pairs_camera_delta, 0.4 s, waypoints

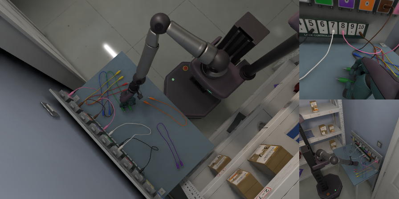R -132 45 1488, 15 58 80, -95 31 -4, 8, tips 17 30 106, 18 64 108, 6 43 74, -10 40 66, -22 39 59. Base. Camera 1497, 0 -15 -99

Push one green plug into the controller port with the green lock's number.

position x=+3 y=+10 z=+21 rotation rx=-1.6 ry=+0.6 rz=+0.4 grip=+1 thumb thumb_x=+0 thumb_y=+0 thumb_z=+0 index index_x=+0 index_y=+0 index_z=+0 middle middle_x=+0 middle_y=+0 middle_z=+0 ring ring_x=+0 ring_y=+0 ring_z=+0 little little_x=+0 little_y=+0 little_z=-1 | base forward=+0 left=+0 turn_left=+0.0
